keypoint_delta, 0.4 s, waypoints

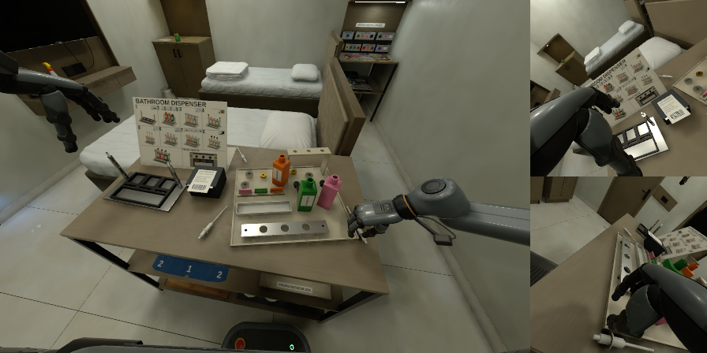R 287 508 257, -4 100 1, -98 -4 21, 12, tips 17 26 123, 25 66 125, 6 44 75, -13 41 66. L -379 204 344, 0 100 0, -4 0 -100, 96, tips 17 13 122, 29 -106 123, 6 -107 125, -18 -107 121. Base. Head 2 45. Camera 568, 0 71 70, 100 0 0

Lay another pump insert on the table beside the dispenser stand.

R538511501501499498501499495t500500500i500501500m500500500r500500500 L500500500500500500500500500 B500500500
